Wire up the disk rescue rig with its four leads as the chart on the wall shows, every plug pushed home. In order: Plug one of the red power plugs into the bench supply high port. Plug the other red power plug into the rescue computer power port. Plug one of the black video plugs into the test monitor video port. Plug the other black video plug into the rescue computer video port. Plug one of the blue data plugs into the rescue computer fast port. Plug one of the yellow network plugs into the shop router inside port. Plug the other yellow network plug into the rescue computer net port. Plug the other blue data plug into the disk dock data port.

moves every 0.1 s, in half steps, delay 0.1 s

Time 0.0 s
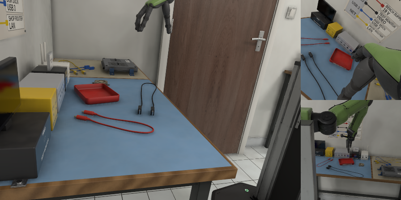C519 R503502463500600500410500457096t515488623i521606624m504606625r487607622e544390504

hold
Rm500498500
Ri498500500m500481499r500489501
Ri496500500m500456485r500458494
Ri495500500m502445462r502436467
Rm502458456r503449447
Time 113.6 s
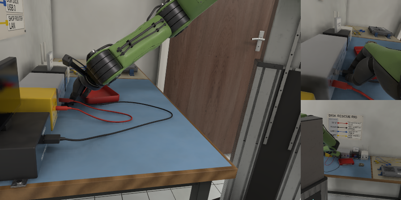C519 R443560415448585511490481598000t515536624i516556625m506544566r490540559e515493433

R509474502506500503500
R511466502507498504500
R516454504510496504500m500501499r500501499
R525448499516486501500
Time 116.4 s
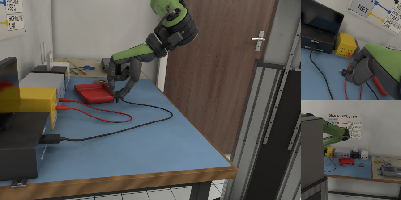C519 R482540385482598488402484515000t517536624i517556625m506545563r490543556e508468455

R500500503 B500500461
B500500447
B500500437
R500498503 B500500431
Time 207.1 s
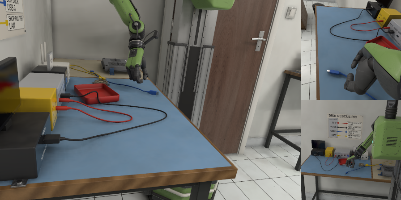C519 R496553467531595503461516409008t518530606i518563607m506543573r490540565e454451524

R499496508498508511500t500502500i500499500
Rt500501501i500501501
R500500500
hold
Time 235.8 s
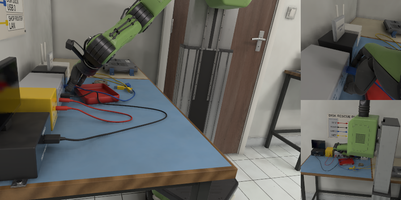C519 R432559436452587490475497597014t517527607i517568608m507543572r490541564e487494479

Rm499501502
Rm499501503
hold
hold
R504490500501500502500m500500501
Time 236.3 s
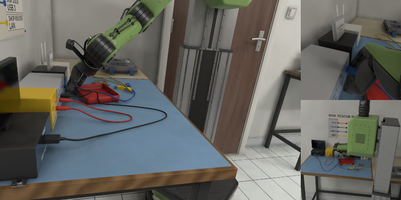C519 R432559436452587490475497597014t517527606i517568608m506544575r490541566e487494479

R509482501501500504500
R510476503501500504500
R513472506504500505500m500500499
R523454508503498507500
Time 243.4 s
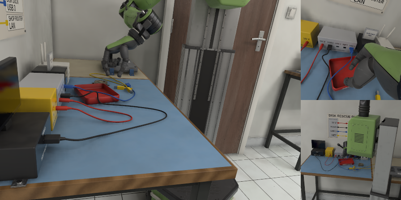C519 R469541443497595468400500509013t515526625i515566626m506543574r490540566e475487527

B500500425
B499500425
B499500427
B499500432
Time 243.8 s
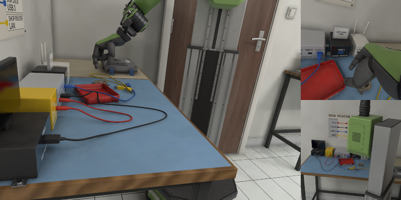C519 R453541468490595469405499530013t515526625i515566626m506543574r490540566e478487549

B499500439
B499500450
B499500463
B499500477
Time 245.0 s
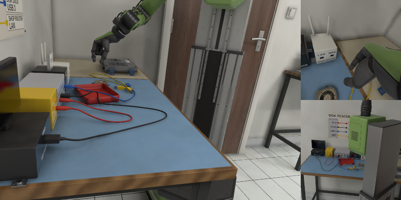C519 R444541498483595472414500551013t515526625i515566626m506543574r490540566e485487571

R524508481498472496500
R539510471496460495500
R549512464494450495500
R554512460492446497500
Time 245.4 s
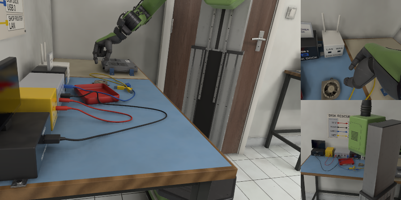C519 R449542494491595469406502534013t515526625i515566626m506543574r490540566e487487573

R557512460491444498500
R560512462488444499500
R563512465486446499500
R565514466482448501500
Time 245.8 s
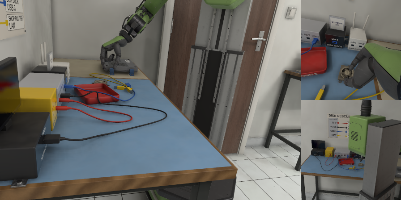C519 R461545485506593463400505494013t515526625i515566626m506543574r490540566e490486578

R564516470480450503500
R554514478480460503500
R541510485483472503500
R522506494490486503500
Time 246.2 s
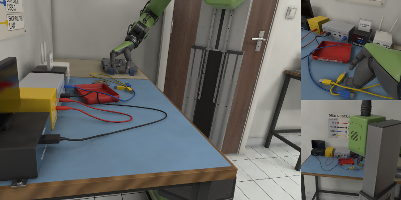C519 R474547478518587455408499460013t515526625i515566626m506543574r490540566e497488581

hold
hold
R500498500498500499500
hold
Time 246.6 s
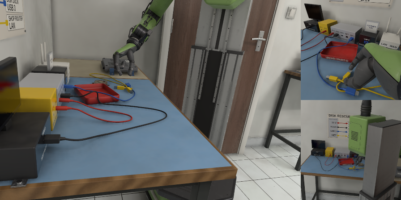C519 R477548477520586453411496455013t515526625i515566626m506543574r490540566e500488582

R502500501500500500500
hold
R501502498
R505512486499502502500
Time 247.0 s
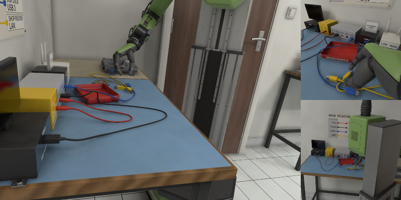C519 R477548477521586453411497455013t515526625i515566626m506543574r490540566e499488582

R512522474498502503500
R515528466498502503500
R516528465498502503500
R516528465
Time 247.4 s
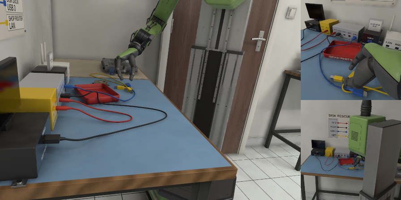C519 R479553472519585451410494456013t515526625i515566626m506543574r490540566e508496578

R514526468499500502500
R508526479
R503524492
R500518500
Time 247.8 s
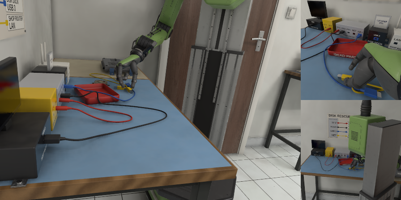C519 R482558466518585451410493456013t515526625i515566626m506543574r490540566e517504570

R497510500
R495498496
R492490494
R490488493502500501500
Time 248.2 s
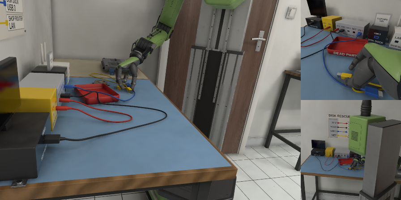C519 R481559466517585450410493456013t515526625i515566626m506543574r490540566e517504569

R489492494502500501500
R489494494
R489496494499502502500
R488496493
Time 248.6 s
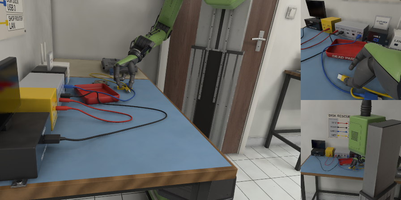C519 R479558465516585451410492457013t515526625i515566626m506543574r490540566e516504569

R489498494
R494498495
hold
hold
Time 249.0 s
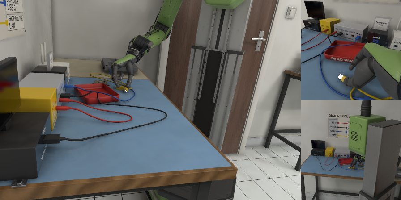C519 R477558464516585450410491457013t515526625i515566626m506543574r490540566e514505568

hold
hold
hold
R499500502
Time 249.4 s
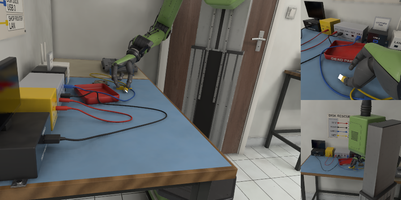C519 R477557464515585450410491457013t515526625i515566626m506543574r490540566e514505567

hold
hold
hold
R495500496
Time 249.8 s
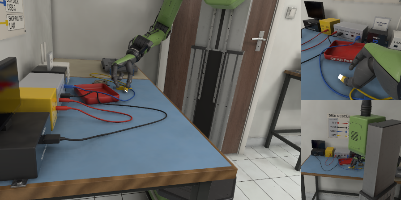C519 R477557464515585450410491457013t515526625i515566626m506543574r490540566e514504568

R492502494
R492504494500500500500
R494506498500502500500
R496500502499508494500
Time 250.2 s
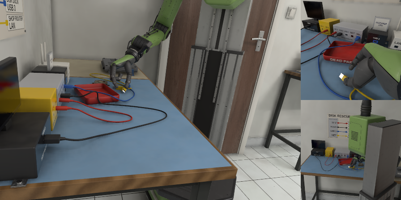C519 R475558463515585450410491458014t515526625i515566626m506543574r490540566e514505567

R499494504497514488500t499501500
R507494508497516483500
R516496512497516483500
R519498514499516482500
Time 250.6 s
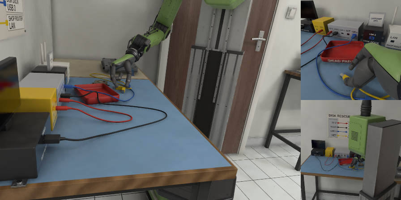C519 R476557464518583447406499467013t515527625i515566626m506543574r490540566e513504567

R519498514497516483500
R512498507498510489500
R505500504
hold
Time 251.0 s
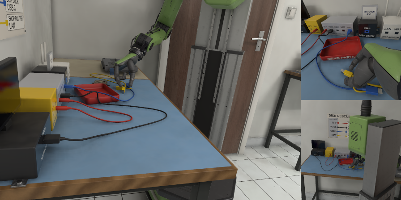C519 R479557466521580444403508475013t515527625i515566626m506543574r490540566e515504569

hold
R496500499499496504500
R493502500498494506500
R496510499
R500520500499498502500
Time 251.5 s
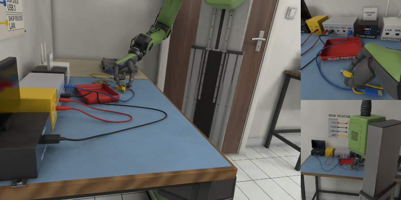C519 R478557466521580444404506473013t515527625i515566626m506543574r490540566e515504570

R501516498
R503510500
R507498500500500500500
R509492502
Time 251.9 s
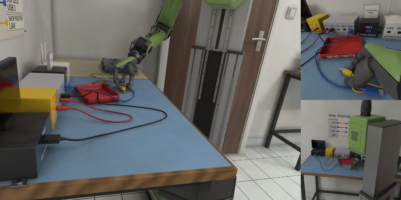C519 R478560466521580444404505472013t515527625i515566626m506543574r490540566e516504569

R512490501500500500500
R512492501
R513494499498500499500
R513494499498498499500
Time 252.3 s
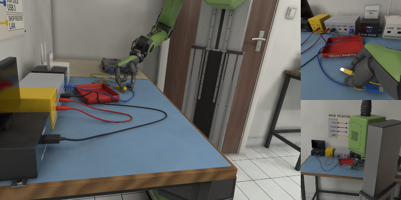C519 R481558466521580444404506471013t515527625i515566626m506543574r490540566e517504570

R514496501
R514498501
hold
R504500501
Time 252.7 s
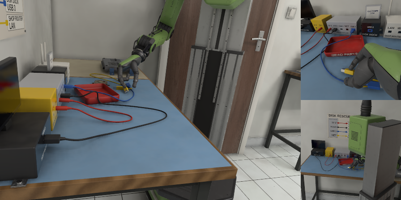C519 R483558466522580444405506470013t515527625i515566626m506543574r490540566e519504570

hold
hold
hold
hold
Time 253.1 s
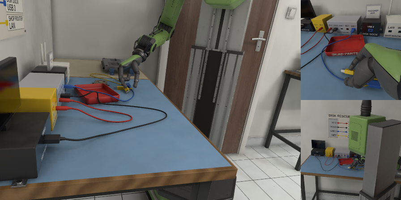C519 R484558466523580444405506470013t515527625i515566626m506543574r490540566e519504570

hold
hold
hold
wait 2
R504500501500500500500
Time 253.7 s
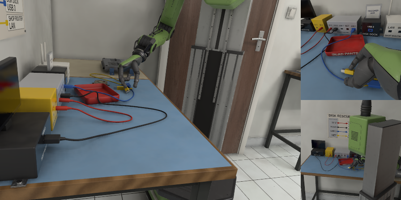C519 R484558466523580444405506470013t515527625i515566626m506543574r490540566e519504570

R509500504
R512502504501500498500
R510502503
R506498502
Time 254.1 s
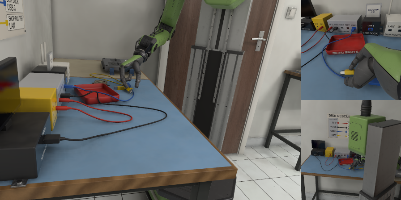C519 R486558467523580444405507470013t515527625i515566626m506543574r490540566e520504571

R500494500499498502500
R488496496499496504500
R479502495498494509500
R480508493498494509500
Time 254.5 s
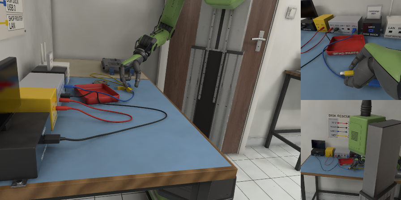C519 R484557467523580444405505468013t515527625i515566626m506543574r490540566e520504571

R485512494501496506500
R492514497500498503500
R498514499
R500512500
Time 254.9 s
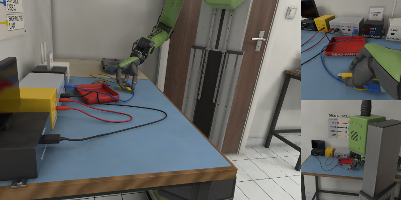C519 R482560466521581445406501466013t515527625i515566626m506543574r490540566e518504570

R498508499
Rt500499500
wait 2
R495502496
R489502494502502501500t500499500
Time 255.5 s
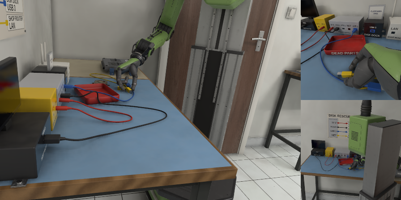C519 R482561466521580445406501466013t515527625i515566626m506543574r490540566e519505569

R484502491
R483504490
R483504490499502502500t500505499
R483502490t501508499
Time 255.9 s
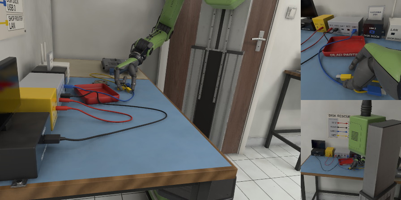C519 R480561465520581445406501467021t515519625i515566626m506543574r490540566e517505568

R489496492t501511498
R495486496t500510498
R502468504499498502500t500505499
R501456508t500499501
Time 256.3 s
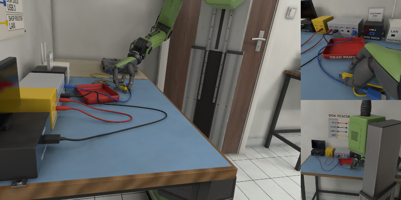C519 R478559464520581444406500467011t515529623i515566626m506543574r490540566e516505568

R501468506t500497501
hold
R500500500
hold
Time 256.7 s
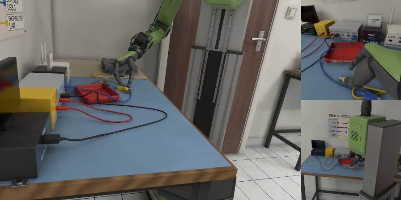C519 R479554465520581444406500466013t515527624i515566626m506543574r490540566e513503571

R502502501t500504500i500497500
R506516499501502498500t501507499i501492498
R508528499501504496500t500503500i500497500
R507528498t500508498i501491498m500500499r500500499
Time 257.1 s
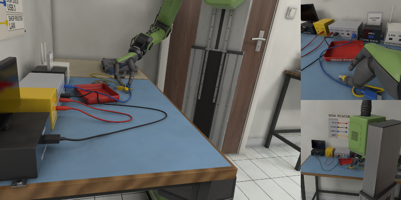C519 R479556465520581444406501467006t516531624i516561625m506543574r490540566e514503570

R503520500501500498500t499498500i499502500m500500501r500500501
R500516500t499498500i499502500m500500501r500500501
R499516502i499505501m500500501r500500501
R500510500t500499501
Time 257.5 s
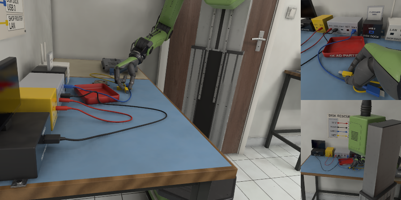C519 R480560465520581445405502468006t515531624i515561625m506543575r490540567e517505569

hold
hold
hold
Rt500503500i500497500
Rt500504500i500496500
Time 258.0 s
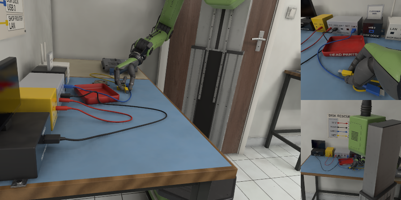C519 R480561466521581445405502468006t515532624i515562625m506544575r490540567e517505568

Rt500505500i501496500
Rt500505500i501495500
Rt500506500i501495500
Rt500505499i500497499r500500499
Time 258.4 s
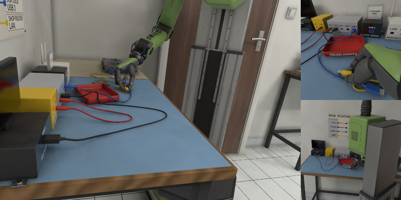C519 R480561466521581445405502468002t515534625i516558626m506543575r490540567e518505569

Rt501513496i501489496m500500498r500500498
Rt502520493i503482493m500500497r500500497
Rt502522492i503481493m500500497r500500497
Rm500500497r500500497
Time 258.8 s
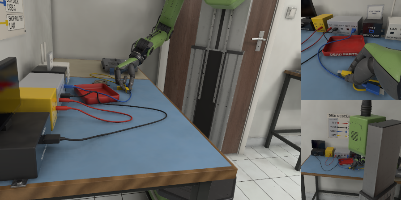C519 R480561466521581445405502468000t515535625i516556625m506544573r490540564e518505569

Rm500500497r500500497
Rm500500497r500500497
Rm500500497r500500497
hold
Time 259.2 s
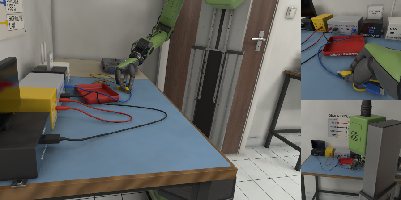C519 R480561466521581445405502468000t515535625i516556625m506544569r490540560e518505569

R498492496m500500497r500501497
R501480496
R509470494499498502500
R521470495499494502500m500500497r500501499
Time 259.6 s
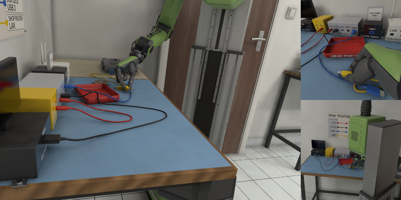C519 R481558465521581445405502467000t514535625i516556626m506544566r490541557e517505569

R535480496499492504500
R544494498499488504500
R548502498498488506500m500501499r500501499
R548504498498488506500
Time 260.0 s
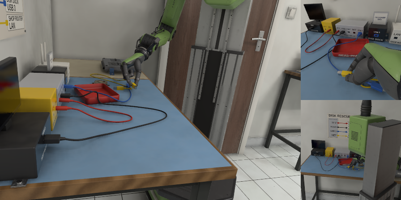C519 R488555464522581446408499461000t514535625i516556626m506544564r490542557e521505570

R541514498499492504500
R532526501500494503500
R519528501500498500500
R509524502
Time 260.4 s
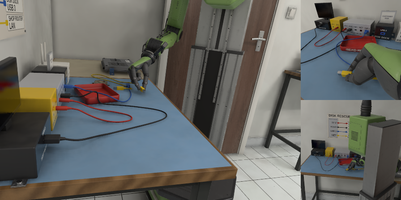C519 R496559464523581447410496456000t514535625i516556626m507545563r490543556e532506569

R503514500
hold
hold
Rt502517494i503485494
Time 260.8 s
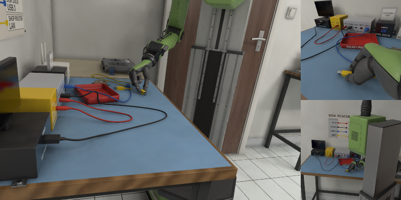C519 R496561464523581446410496456000t514536625i516557626m507545563r490543556e532507568

Rt501507498i501493498
Rt500499500i500501500
Rt500498500i500501500
Rt500496500i500502499
